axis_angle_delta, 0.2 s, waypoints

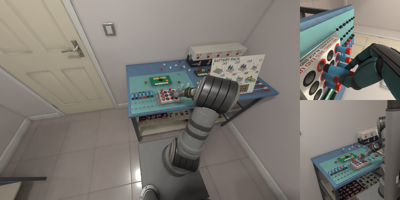R 451 -109 103, 74 0 -67, 0 100 0, 7, tips 13 25 105, 13 52 106, 6 37 55. Base. Camera 13 145 652, 60 -11 -79, -18 -98 0

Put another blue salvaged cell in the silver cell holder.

position: 0.0 0.1 -0.2; rotation: -0.16 0.90 0.41 0.1; gripper: 0.0; thumb: 0.1 0.6 -0.1; index: 0.1 -0.6 -0.1; middle: 0.0 0.0 0.0
base: 0.0 0.0 0.0
